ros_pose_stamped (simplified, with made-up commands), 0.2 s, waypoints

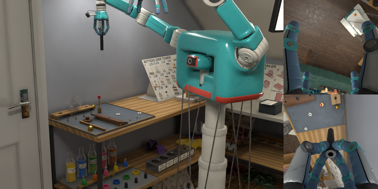R 366 -612 1322, 0 0 -100, -56 -83 0, 12, tips 0 -13 123, 13 0 123, 0 12 123, -12 0 123. L 503 240 1466, 0 0 -100, 0 -100 0, 126, tips 0 73 123, 73 0 123, 0 -73 123, -73 0 123. Base. Camera 1120 1448 1493, -43 -87 -24, -90 44 0
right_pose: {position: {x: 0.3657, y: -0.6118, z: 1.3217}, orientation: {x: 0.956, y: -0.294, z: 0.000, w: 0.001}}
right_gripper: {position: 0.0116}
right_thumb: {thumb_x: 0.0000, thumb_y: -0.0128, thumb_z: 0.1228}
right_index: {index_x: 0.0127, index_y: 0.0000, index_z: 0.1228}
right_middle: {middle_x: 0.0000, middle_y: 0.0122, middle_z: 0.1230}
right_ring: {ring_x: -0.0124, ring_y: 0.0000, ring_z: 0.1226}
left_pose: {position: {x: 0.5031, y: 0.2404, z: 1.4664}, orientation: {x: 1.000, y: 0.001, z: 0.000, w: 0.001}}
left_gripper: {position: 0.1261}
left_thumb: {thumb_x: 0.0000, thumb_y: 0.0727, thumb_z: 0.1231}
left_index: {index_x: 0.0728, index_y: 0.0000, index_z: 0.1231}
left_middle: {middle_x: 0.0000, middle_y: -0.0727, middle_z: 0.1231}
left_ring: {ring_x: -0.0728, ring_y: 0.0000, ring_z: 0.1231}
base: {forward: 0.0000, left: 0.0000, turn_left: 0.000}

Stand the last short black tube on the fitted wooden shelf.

right_pose: {position: {x: 0.3656, y: -0.6119, z: 1.3217}, orientation: {x: 0.956, y: -0.294, z: 0.000, w: 0.001}}
right_gripper: {position: 0.0000}
right_thumb: {thumb_x: 0.0000, thumb_y: -0.0001, thumb_z: 0.1163}
right_index: {index_x: -0.0050, index_y: 0.0000, index_z: 0.1132}
right_middle: {middle_x: 0.0000, middle_y: -0.0053, middle_z: 0.1130}
right_ring: {ring_x: 0.0038, ring_y: 0.0000, ring_z: 0.1133}
left_pose: {position: {x: 0.5042, y: 0.2406, z: 1.4654}, orientation: {x: 1.000, y: 0.000, z: 0.000, w: 0.000}}
left_middle: {middle_x: 0.0000, middle_y: -0.0728, middle_z: 0.1231}
base: {forward: -0.0138, left: 0.0035, turn_left: -0.068}
